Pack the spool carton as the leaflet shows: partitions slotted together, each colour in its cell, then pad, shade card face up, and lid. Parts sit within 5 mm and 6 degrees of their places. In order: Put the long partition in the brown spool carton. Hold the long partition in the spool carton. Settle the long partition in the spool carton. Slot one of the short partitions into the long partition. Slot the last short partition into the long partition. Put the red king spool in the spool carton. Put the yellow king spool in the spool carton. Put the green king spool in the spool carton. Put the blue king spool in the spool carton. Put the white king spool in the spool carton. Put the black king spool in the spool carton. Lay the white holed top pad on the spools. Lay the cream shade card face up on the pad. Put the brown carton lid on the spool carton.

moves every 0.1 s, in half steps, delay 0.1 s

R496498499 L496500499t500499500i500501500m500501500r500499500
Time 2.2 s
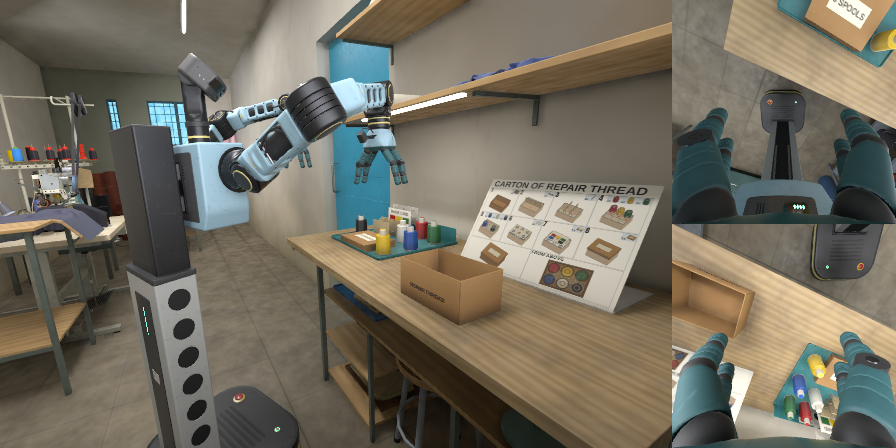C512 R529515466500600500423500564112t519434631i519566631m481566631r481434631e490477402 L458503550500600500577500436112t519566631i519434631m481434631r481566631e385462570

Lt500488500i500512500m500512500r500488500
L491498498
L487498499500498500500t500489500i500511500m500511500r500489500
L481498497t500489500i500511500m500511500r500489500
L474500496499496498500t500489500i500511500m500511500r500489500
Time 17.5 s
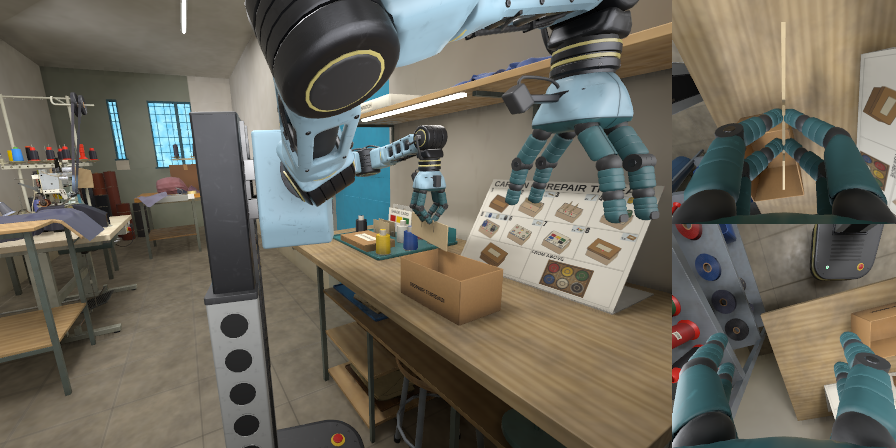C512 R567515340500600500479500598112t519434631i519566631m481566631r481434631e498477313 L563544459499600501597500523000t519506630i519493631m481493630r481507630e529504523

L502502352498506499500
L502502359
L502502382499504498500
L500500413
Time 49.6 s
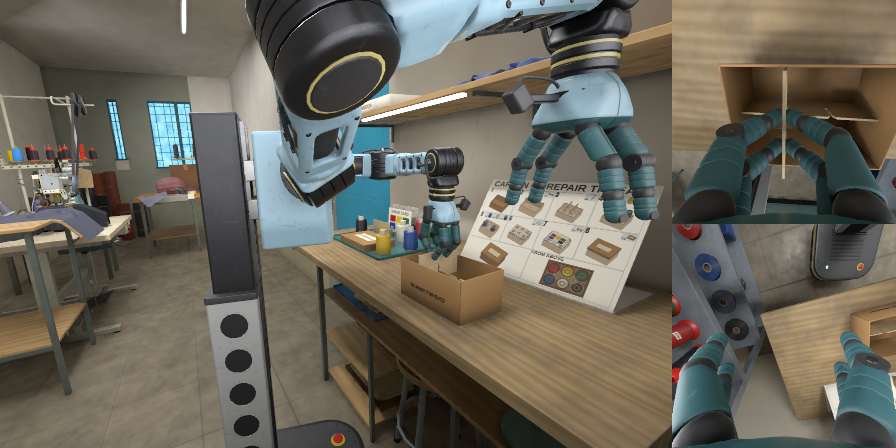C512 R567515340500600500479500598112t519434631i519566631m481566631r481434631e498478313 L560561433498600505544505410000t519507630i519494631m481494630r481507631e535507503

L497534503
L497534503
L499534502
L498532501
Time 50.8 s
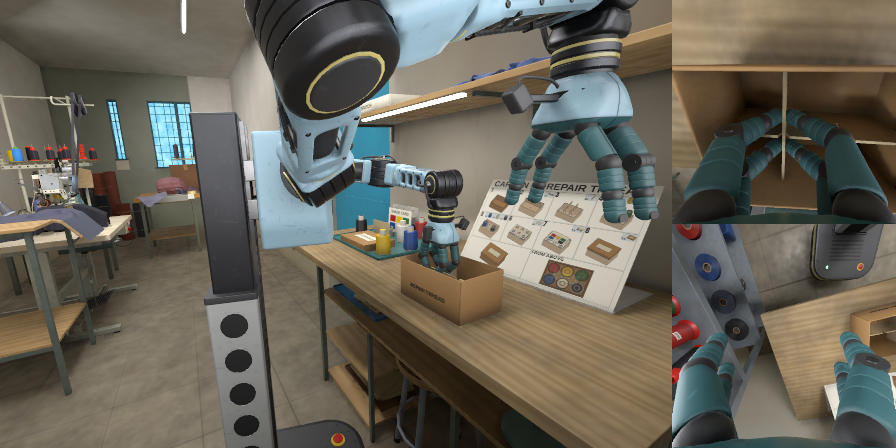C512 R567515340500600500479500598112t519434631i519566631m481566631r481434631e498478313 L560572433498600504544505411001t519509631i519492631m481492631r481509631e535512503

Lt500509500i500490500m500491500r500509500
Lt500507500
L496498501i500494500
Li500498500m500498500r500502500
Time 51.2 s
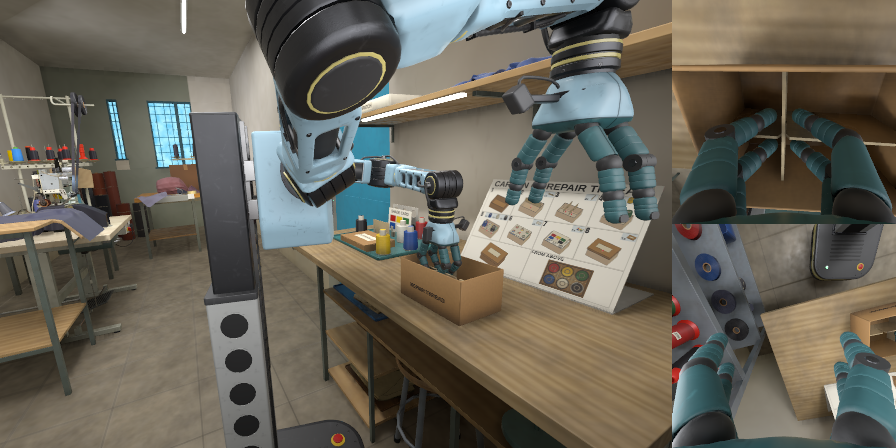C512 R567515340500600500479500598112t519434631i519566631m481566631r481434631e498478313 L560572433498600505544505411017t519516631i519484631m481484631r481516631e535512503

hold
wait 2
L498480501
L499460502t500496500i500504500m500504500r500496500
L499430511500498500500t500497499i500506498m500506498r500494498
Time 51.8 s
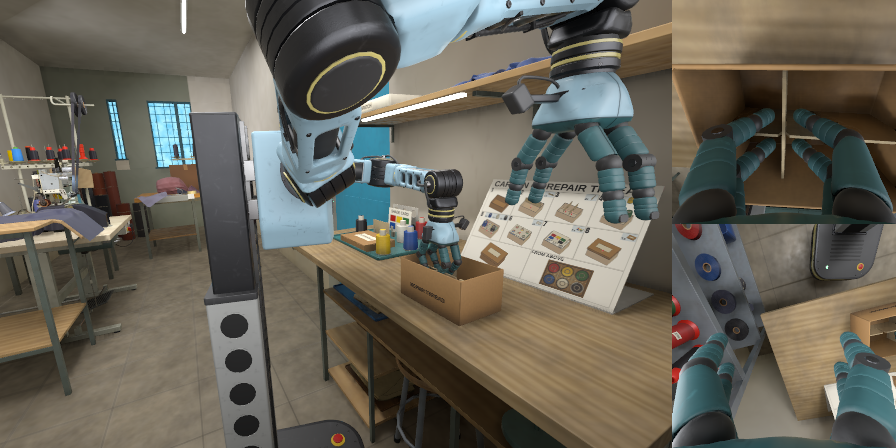C512 R567515340500600500479500598112t519434631i519566631m481566631r481434631e498478313 L560570433499600504544505410017t519517631i519483631m481484631r481517631e535511503

L496414524501494502500t500497500i500504500m500503500r500497500
L492424556501484502500t500495498i500508497m500508497r500492497
L489448590500476500500t500499501i500500501m500500501r500500501
L486476620500466500500t500496499i500507498m500507498r500493498
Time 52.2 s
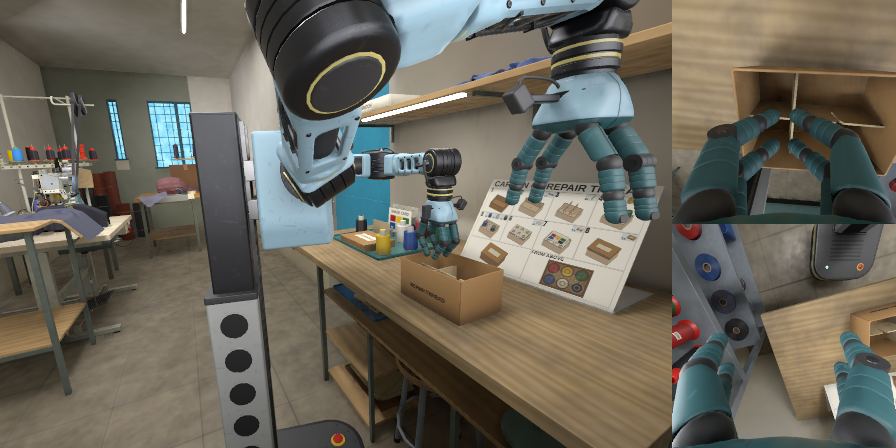C512 R567515340500600500479500598112t519434631i519566631m481566631r481434631e498478313 L559558440498600504550505414006t519512630i519490629m481490629r481510629e534506510

L484490637500462500500t500503501i500497501m500497501r500503501
L484500645500460500500t500501501i500497501m500497501r500502501
L483502647500460500500r500504502
L483504647500460500500
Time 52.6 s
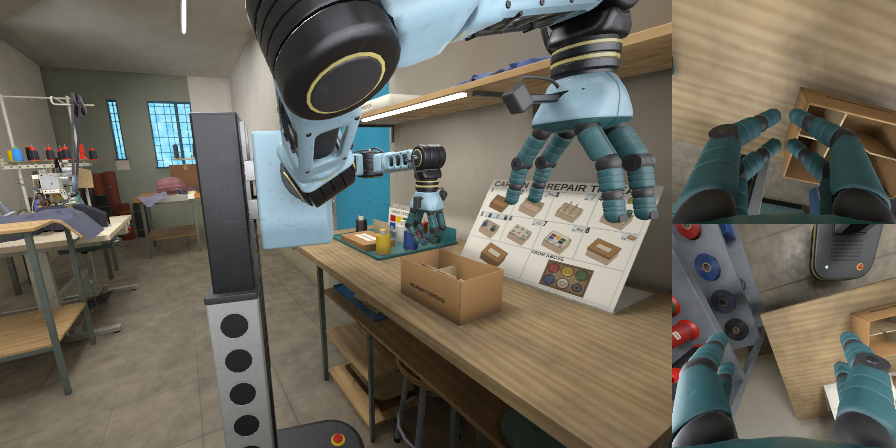C512 R567515340500600500479500598112t519434631i519566631m481566631r481434631e498478313 L558557463498600503568503427009t519513631i519488630m481488630r481512630e524506530

L483502647500460500500
L483502647500458500500
L483502647502458501500
L483504647502458501500
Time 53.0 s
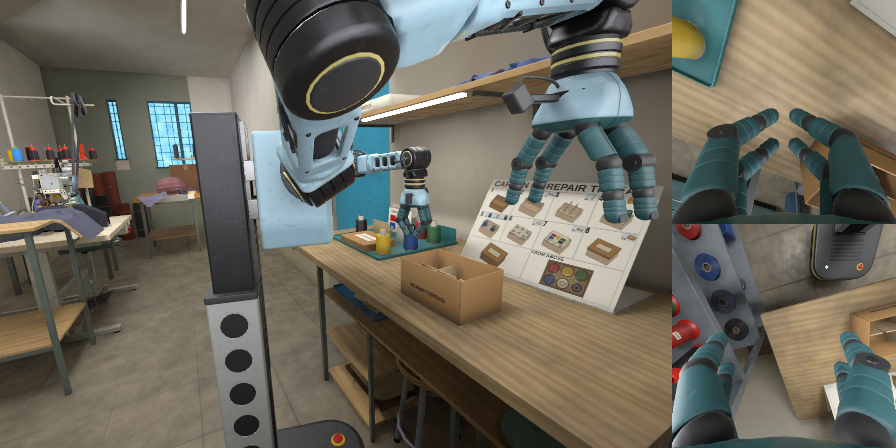C512 R567515340500600500479500598112t519434631i519566631m481566631r481434631e498478313 L555557487498600502583502444010t519513631i519487631m481487631r481513631e509506546

L482504645502460499500
L485504647500460500500
L485504647500460500500
L485504647500460500500
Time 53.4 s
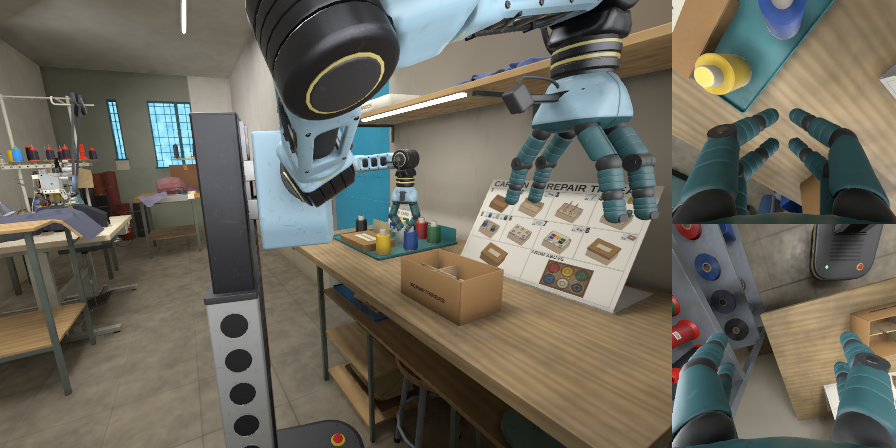C512 R567515340500600500479500598112t519434631i519566631m481566631r481434631e498478313 L554558507498600501593502462010t519513631i519487631m481487631r481513631e497507554

L482504645502460499500
L482502645502460499500
L482502643502460499500
L483502639501460498500
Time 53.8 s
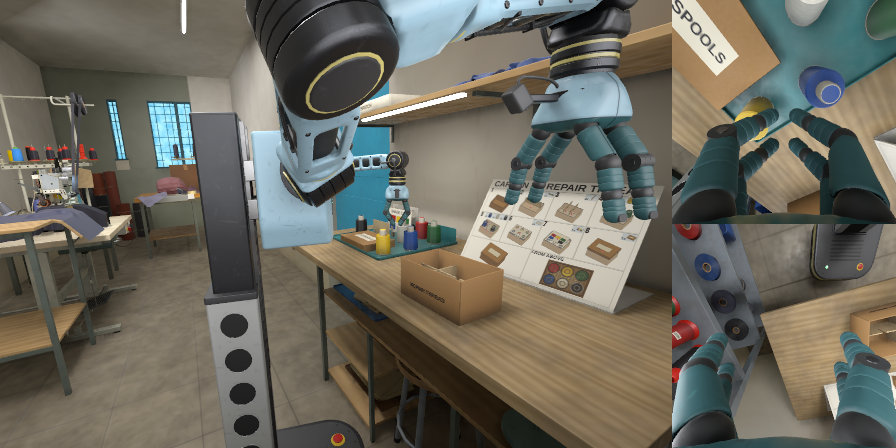C512 R567515340500600500479500598112t519434631i519566631m481566631r481434631e498478313 L551558534498600500599502487010t519513631i519487631m481487631r481513631e480506559

L484506635501462498500
L486508628502464499500
L487510621502466499500
L486510613502468499500
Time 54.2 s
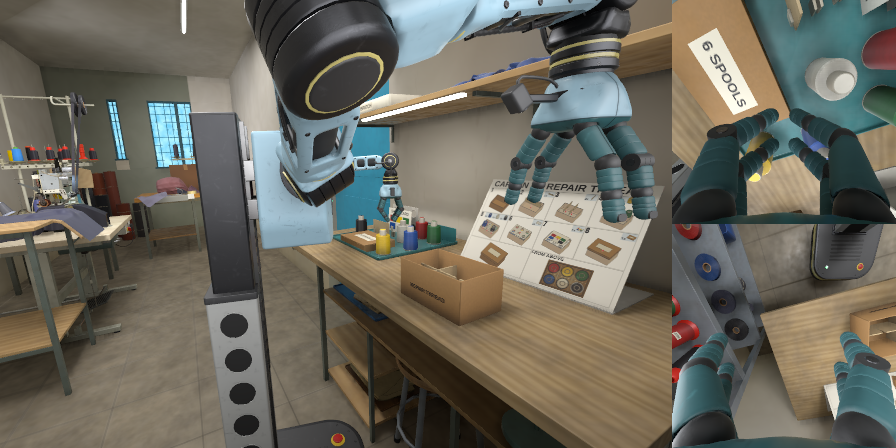C512 R567515340500600500479500598112t519434631i519566631m481566631r481434631e498478313 L549559556499600499600501508010t519513631i519487631m481487631r481513631e474506560

L487512607501470498500e492496502
L489514598502472499500e499494502
L490516594502474499500
L490518589502476499500
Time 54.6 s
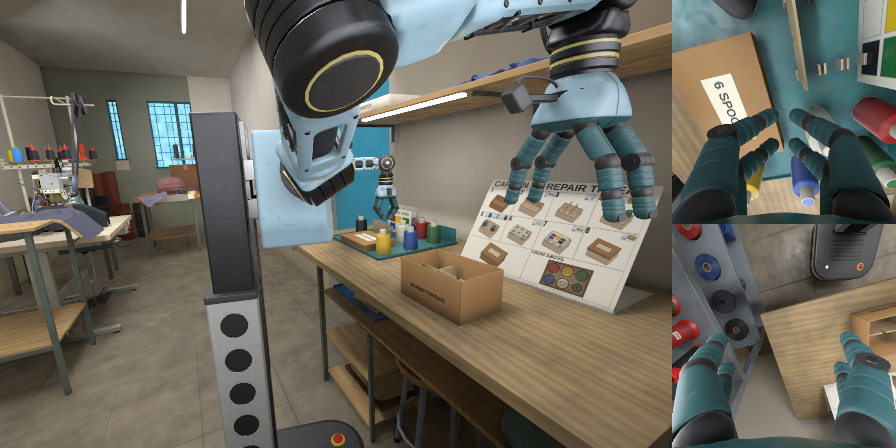C512 R567515340500600500479500598112t519434631i519566631m481566631r481434631e498478313 L548562573499600499597501525010t519513631i519487631m481487631r481513631e473505560

L490518587501476498500
L491518585501476498500
L490516581501476498500
L493514566502480499500
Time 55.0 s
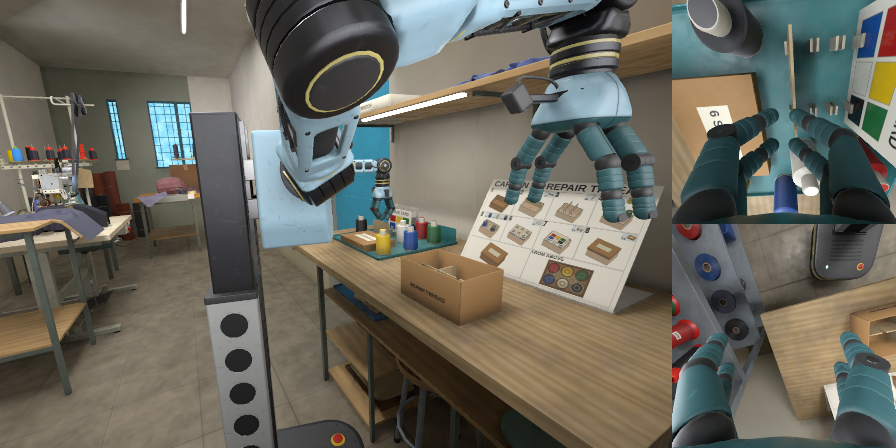C512 R567515340500600500479500598112t519434631i519566631m481566631r481434631e498478313 L547564586500600499593501536010t519513631i519487631m481487631r481513631e474506560

L494510547502486499500
L497506528
hold
hold
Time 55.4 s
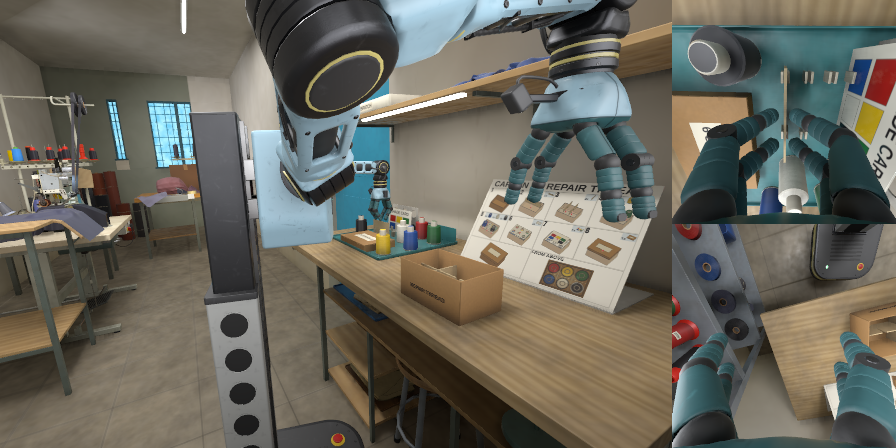C512 R567515340500600500479500598112t519434631i519566631m481566631r481434631e498478313 L546566594500600499590500544010t519513631i519487631m481487631r481513631e478507560

hold
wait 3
L499498496
hold
hold
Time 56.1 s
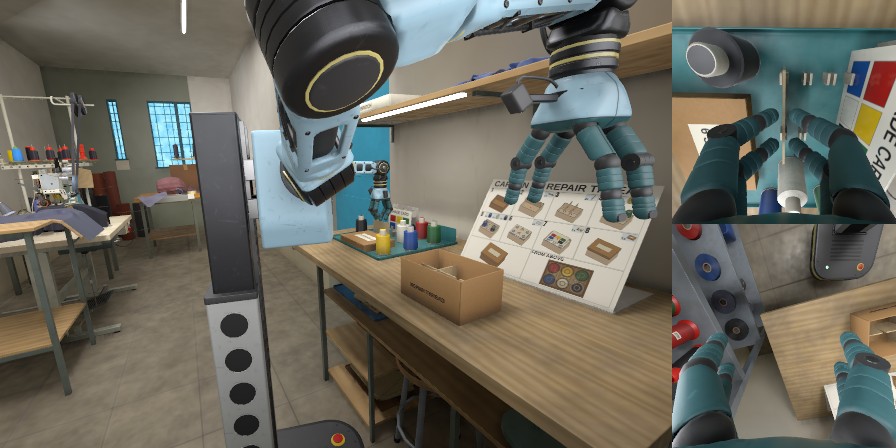C512 R567515340500600500479500598112t519434631i519566631m481566631r481434631e498478313 L546566594500600499590500543010t519513631i519487631m481487631r481513631e477507560

hold
L500504500
L500510500
L500520500502500499500
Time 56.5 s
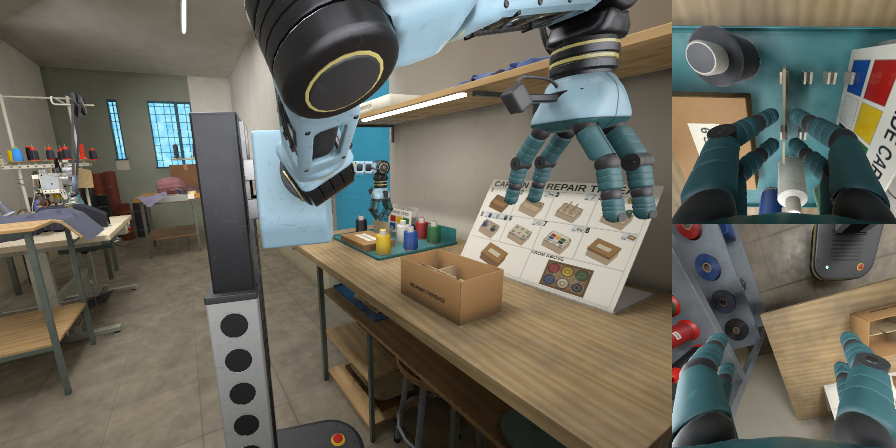C512 R567515340500600500479500598112t519434631i519566631m481566631r481434631e498478313 L546567594500600499590500543010t519513631i519487631m481487631r481513631e478507560

L498526499
L498524499
L498518499
L498510499
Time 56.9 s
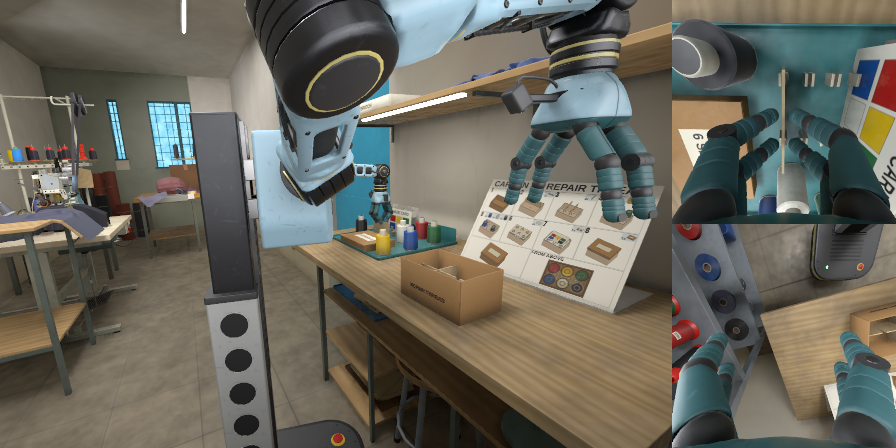C512 R567515340500600500479500598112t519434631i519566631m481566631r481434631e498478313 L546571594500600500590500543010t519513631i519487631m481487631r481513631e478508560

hold
hold
Lt500495500i500504501m500504501r500494500
hold
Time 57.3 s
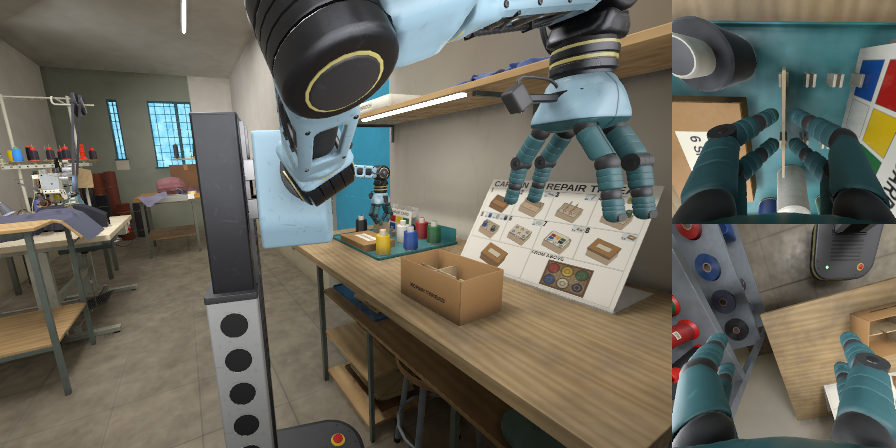C512 R567515340500600500479500598112t519434631i519566631m481566631r481434631e498478313 L546572594500600500590500543010t519513631i519487631m481487631r481513631e478508560

Lt500494500i500505500m500504500r500494500
Lt500494500i500506500m500506500r500494500
Lt500499499i500502499m500502499r500498499
L498492501t500494497i500511495m500511495r500489495
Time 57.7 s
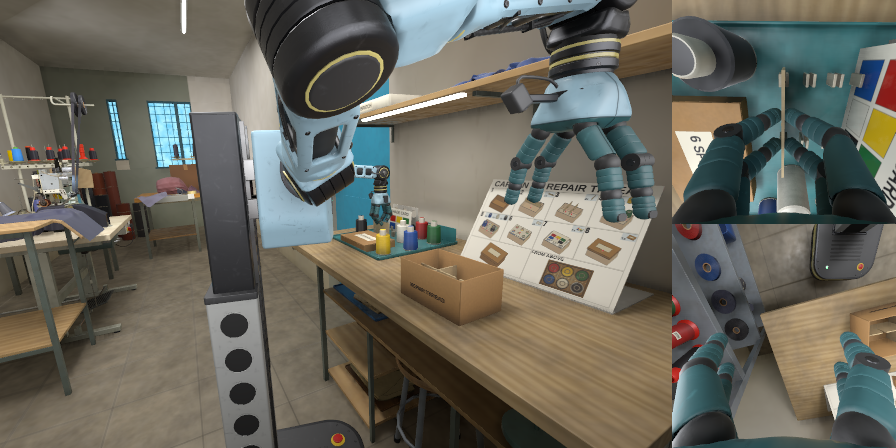C512 R567515340500600500479500598112t519434631i519566631m481566631r481434631e498478313 L546571594500600500590500543000t519507632i519491632m481491632r481507632e478508560

L498484499t500488493i500520489m500520489r500481489
L498470494t500484491i500525485m500525485r500475485
L500456484501502502500r500476485
L505440455501508502500
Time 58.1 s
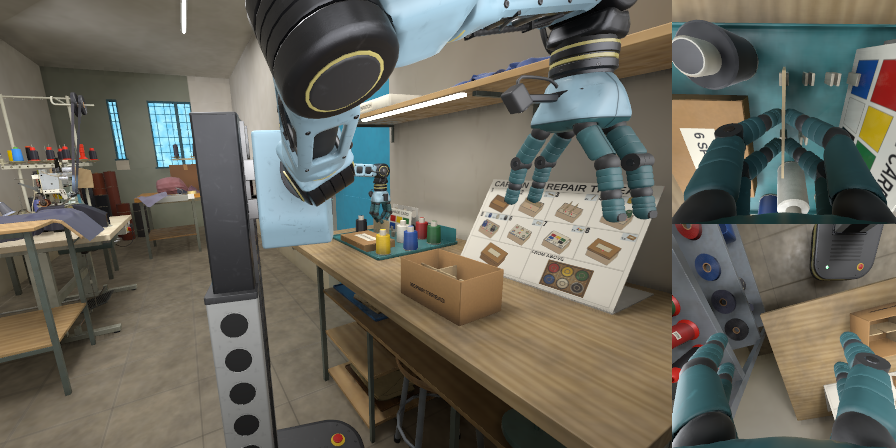C512 R567515340500600500479500598112t519434631i519566631m481566631r481434631e498478313 L546569593500600500590500544000t519506630i519493631m481492631r481506631e477507560

L509428425500516500500
L511422400500522500500
L512420387500524500500
L512422381498524501500
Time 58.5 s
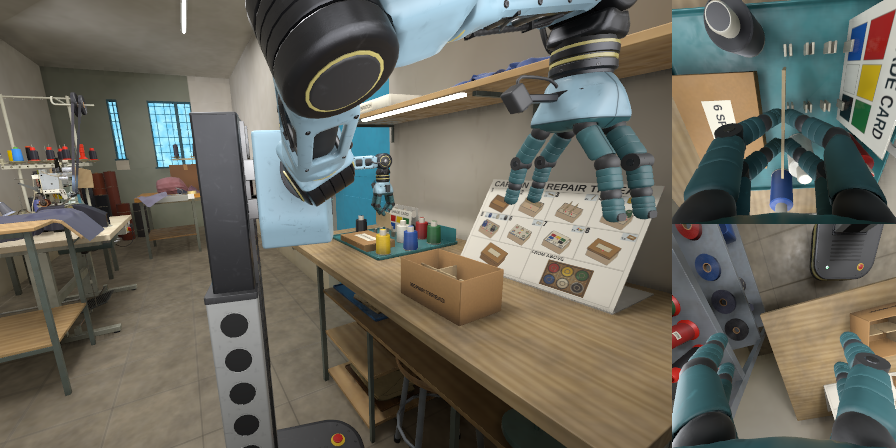C512 R567515340500600500479500598112t519434631i519566631m481566631r481434631e498478313 L548557582500600501593499536000t519506630i519493631m481492631r481506631e474505560

L513428377498526501500
L514440372498526501500
L515456368499528502500
L516472363499528502500e531492494
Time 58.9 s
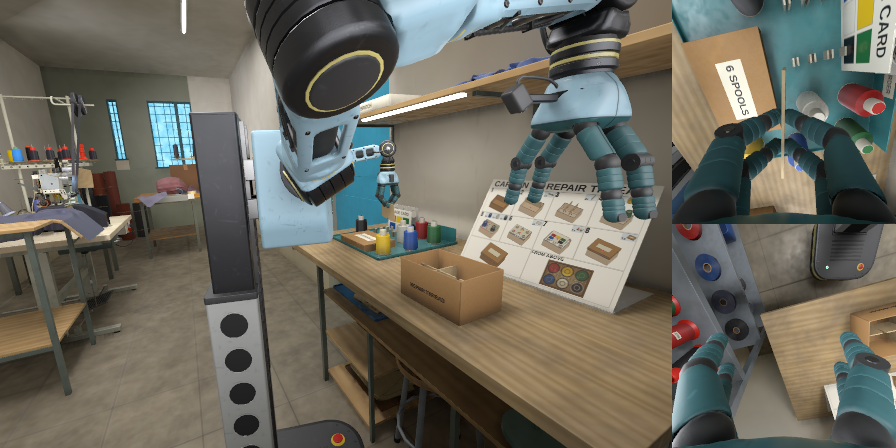C512 R567515340500600500479500598112t519434631i519566631m481566631r481434631e498477313 L550546561501600502598499522000t519506630i519493631m481492631r481506631e474503560

L515486360496530501500e540492494
L514494358496530501500e545492492
L516496355498530501500
L516498355498530501500
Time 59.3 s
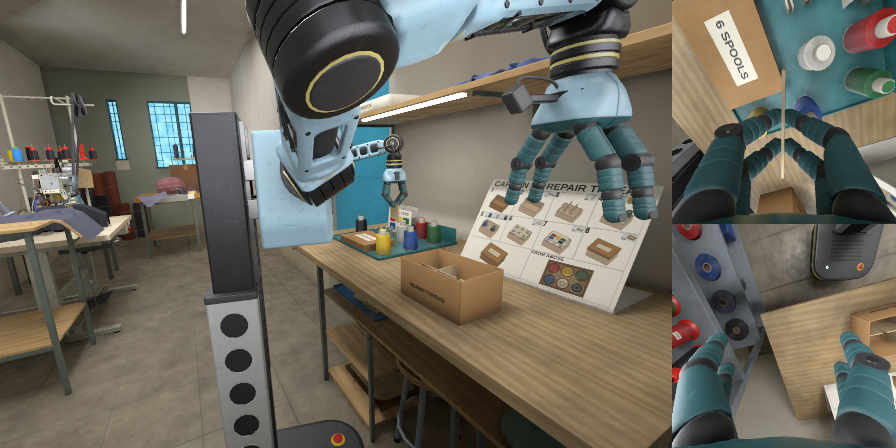C512 R567515340500600500479500598112t519434631i519566631m481566631r481434631e498478313 L553543536500600501600500504000t519506630i519493631m481492631r481506631e481502559

L516498355498528501500
L516500355498528501500
L516500355498528501500
L518500355498528501500
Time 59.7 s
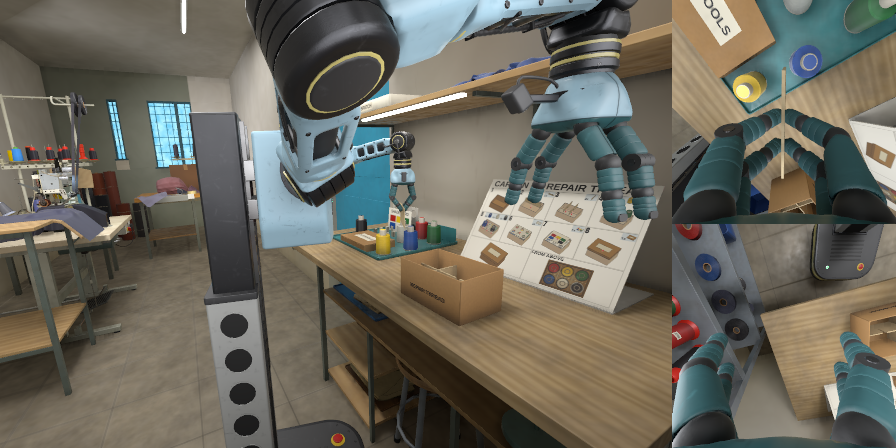C512 R567515340500600500479500598112t519434631i519566631m481566631r481434631e498478313 L555543515500600502599500490000t519506630i519493631m481492631r481506631e491502556

L518500355498530501500
L516502357498530501500e596494440
L516502357498530499500e592490432
L516502357498530499500
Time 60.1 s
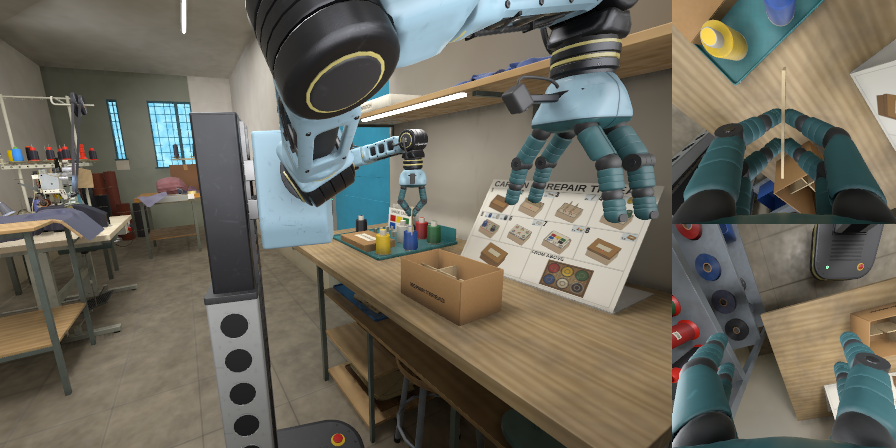C512 R567515340500600500479500598112t519434631i519566631m481566631r481434631e498478313 L558543491500600502596501473000t519506630i519493631m481492631r481506631e506502548

L516502355498530499500
L516502355498530501500
L516502357498528499500
L516502357498528499500
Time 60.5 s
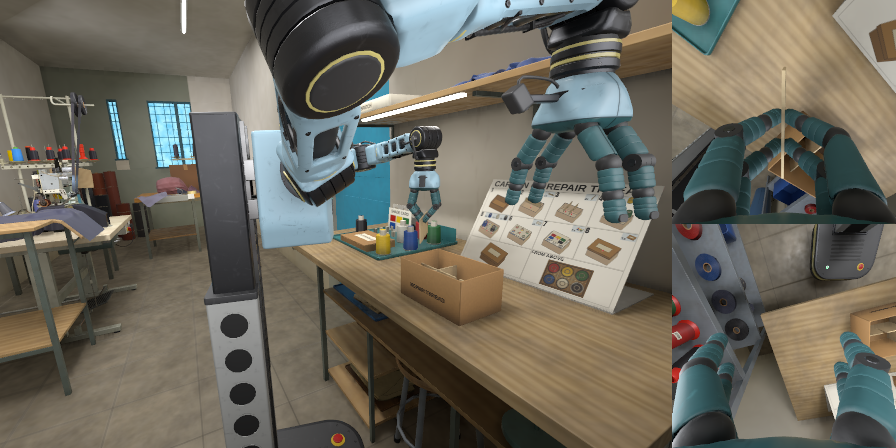C512 R567515340500600500479500598112t519434631i519566631m481566631r481434631e498478313 L561544468500600502590501457000t519506630i519493631m481492631r481506631e521500534

L516502357498530499500
L516502357498530499500
L516502357498530499500
L517502359498530499500
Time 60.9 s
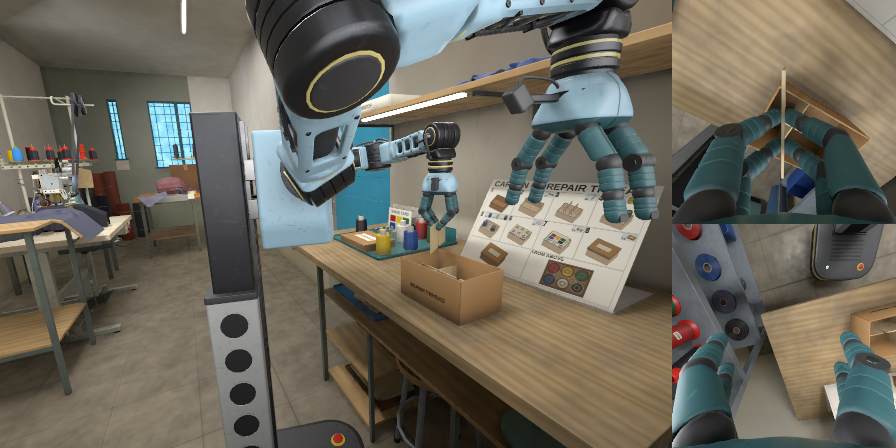C512 R567515340500600500479500598112t519434631i519566631m481566631r481434631e498477313 L565544441500600501581501441000t519506630i519493631m481492631r481506631e534499510

L514502364498528499500
L512502387498524499500
L507502417497516497500
L504500453497510497500
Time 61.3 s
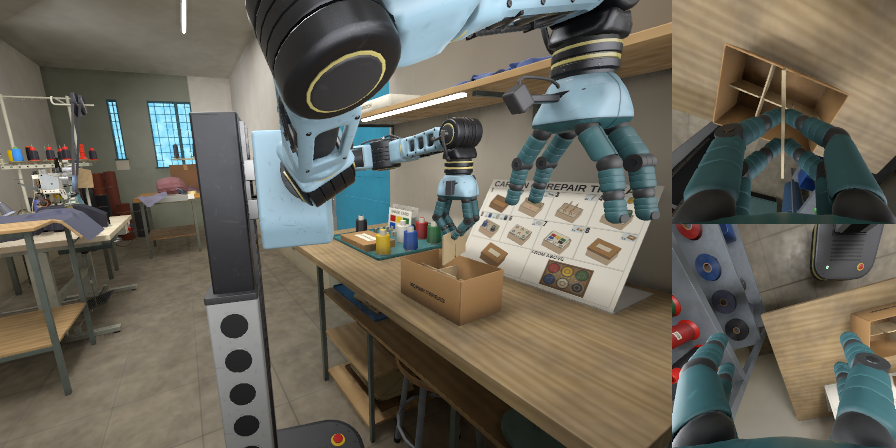C512 R567515340500600500479500598112t519434631i519566631m481566631r481434631e498477313 L567545421499600501572501430000t519506630i519493631m481492631r481506631e536498490

hold
hold
hold
Lt500486493
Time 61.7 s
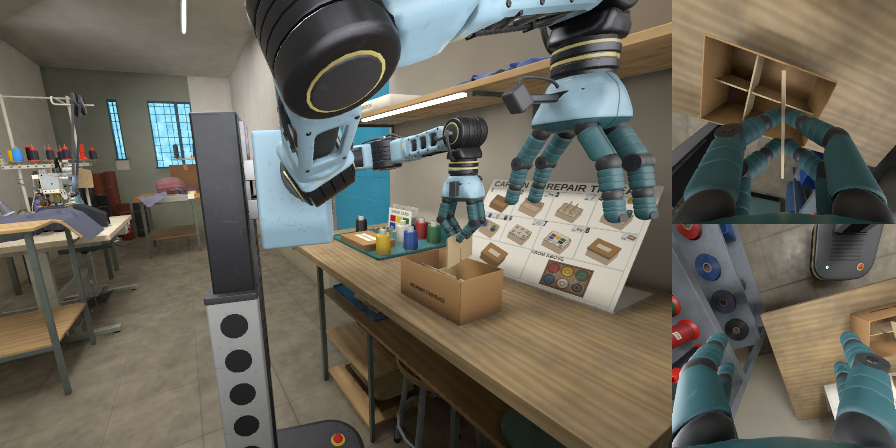C512 R567515340500600500479500598112t519434631i519566631m481566631r481434631e498477313 L568545419500600500570500429000t519506630i519493631m481492631r481506631e536498488

hold
hold
hold
L497500503
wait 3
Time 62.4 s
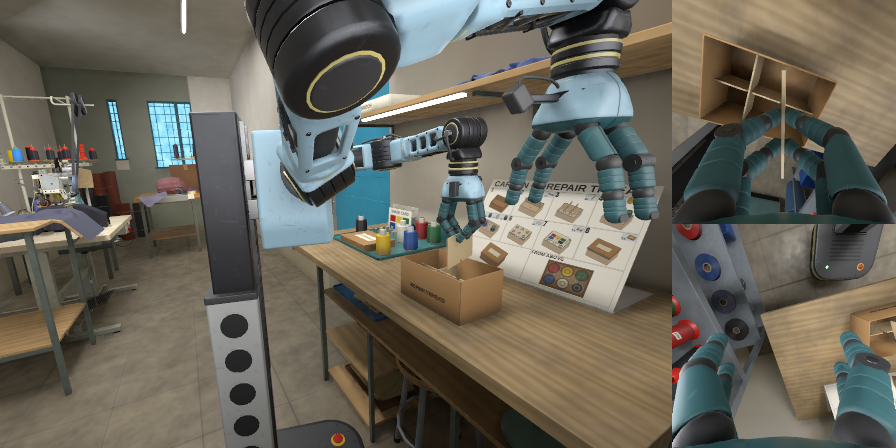C512 R567515340500600500479500598112t519434631i519566631m481566631r481434631e498477313 L568545419500600500570500429000t519506630i519493631m481492631r481506631e536498488

hold
L496498501501500502500
L496500501503500503500
L496504499503500505500
L496514501
L496522501502502501500
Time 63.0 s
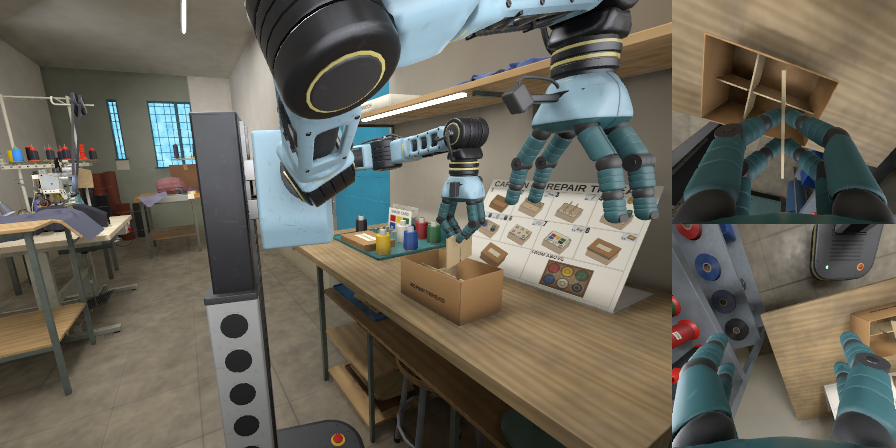C512 R567515340500600500479500598112t519434631i519566631m481566631r481434631e498477313 L567545419499600501570502429000t519506630i519493631m481492631r481506631e536498487

L499526502500510500500
L499526502500520500500
L498524501500532500500
L496522501500538500500
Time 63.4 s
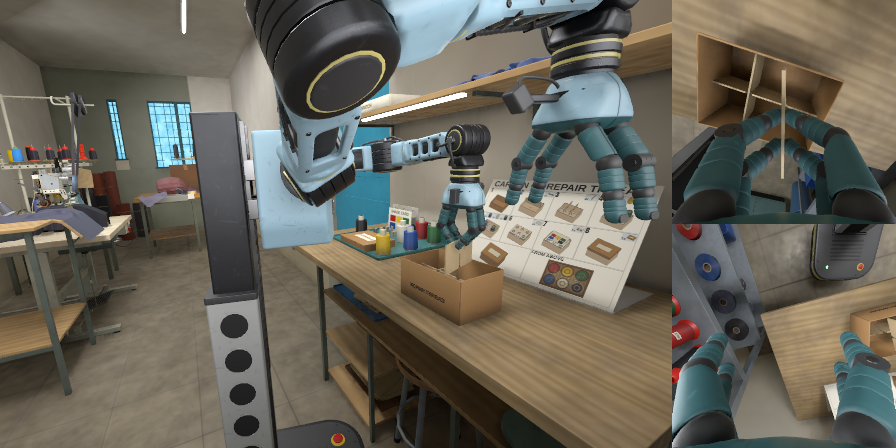C512 R567515340500600500479500598112t519434631i519566631m481566631r481434631e498477313 L567550419498600502565503424000t519506630i519493631m481492631r481506631e536501487

L496522501500540500500
L497524503500536500500
L497530503
L497534503
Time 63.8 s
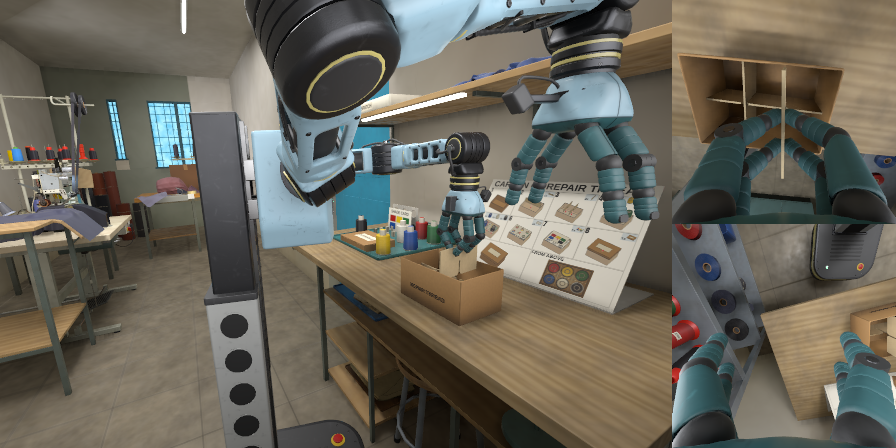C512 R567515340500600500479500598112t519434631i519566631m481566631r481434631e498477313 L567553418498600503549503413000t519506630i519493631m481492631r481506631e536502487

L498536501
L498538501
L498538501
L496536501
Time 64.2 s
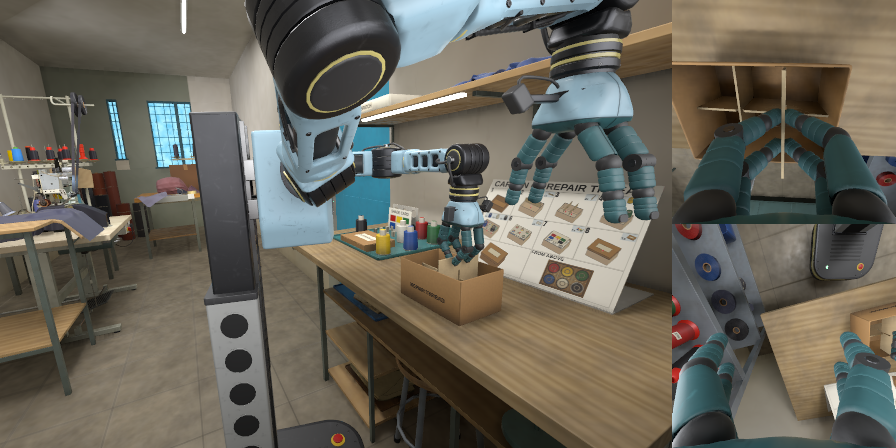C512 R567515340500600500479500598112t519434631i519566631m481566631r481434631e498477313 L567559419498600503545504411000t519506630i519493631m481492631r481506631e536505487

L497534503
L497534503
L499532502
L498532501
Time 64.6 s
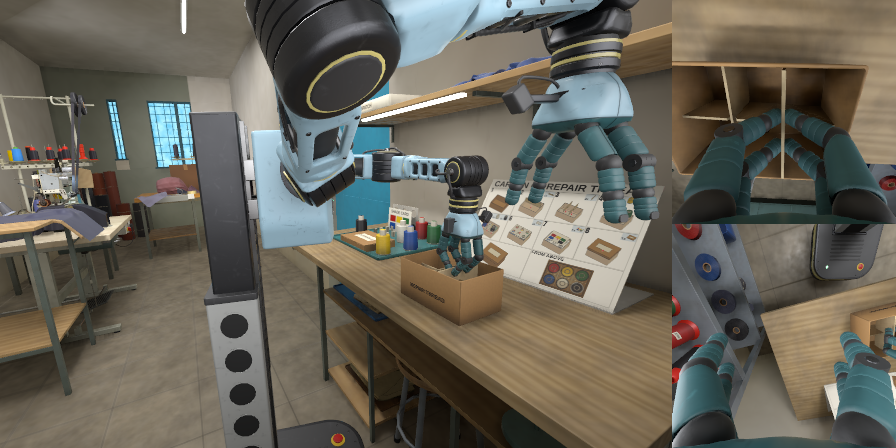C512 R567515340500600500479500598112t519434631i519566631m481566631r481434631e498477313 L567566419498600503545503411000t519506630i519493631m481492631r481506631e536508487

L496528501
L496524501
L497516503
L499512502500502500500t500490495i500519490m500519490r500482490
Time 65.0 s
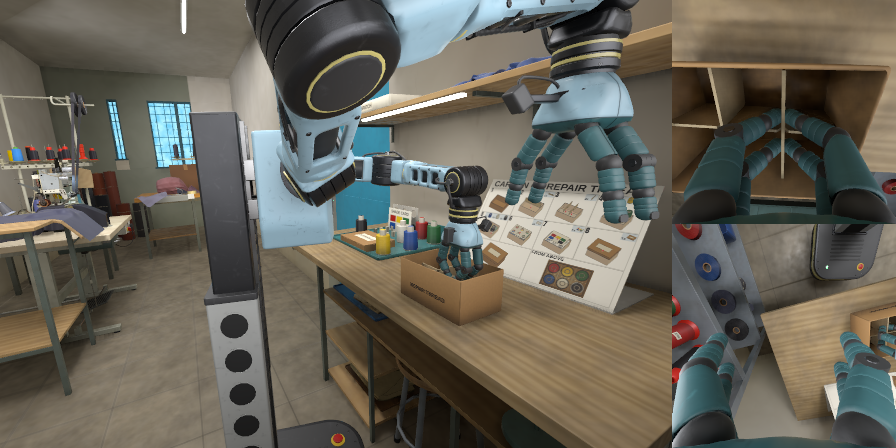C512 R567515340500600500479500598112t519434631i519566631m481566631r481434631e498477313 L567571418498600503545503411000t519506630i519493631m481492631r481506631e536510486

Lt500497498i500507497m500507497r500494497
Lt500501500i500499500m500499500r500501500
Lt500503500i500497500m500497500r500503500
Lt500504500i500495500m500495500r500505500
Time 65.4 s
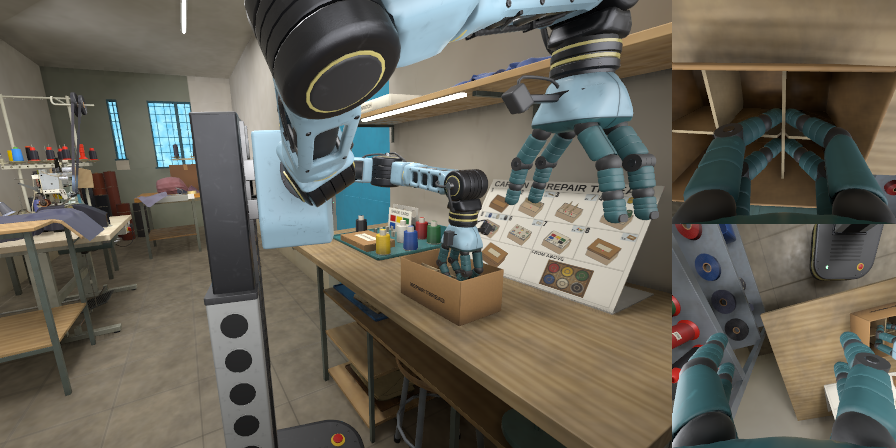C512 R567515340500600500479500598112t519434631i519566631m481566631r481434631e498477313 L567572419498600503545504411000t519507630i519492631m481492631r481507631e536510486

Lt500509500i500491500m500491500r500510500
hold
Lt500506501i500495500m500495500r500506500
hold
